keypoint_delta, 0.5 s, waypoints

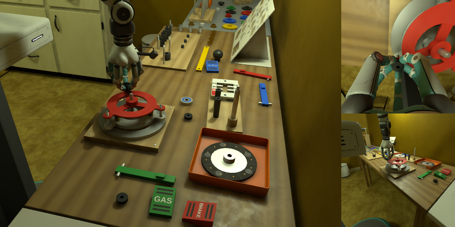R -142 509 917, 0 100 0, -87 0 -49, 24, tips 0 -20 145, 18 -6 145, 12 16 146, -11 16 146, -19 -6 146. Camera 613, 1 56 83, 100 -2 0

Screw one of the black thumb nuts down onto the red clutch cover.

R500499500504501504497501497t500499500i501500500m501500500r500500499l499500500
